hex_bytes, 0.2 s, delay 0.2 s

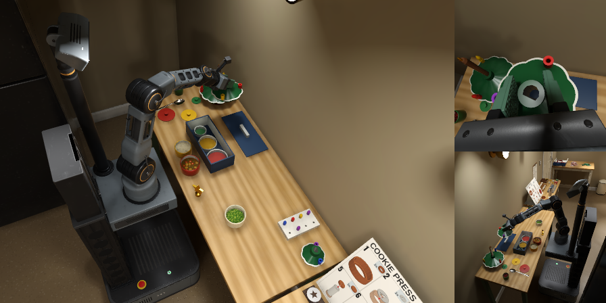R 66 1104 1255, 62 58 53, 69 -7 -72, 37. Base. Camera 1397, 5 79 61, 100 -6 0

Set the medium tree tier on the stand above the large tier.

86668381C8277D6849B5A800800800
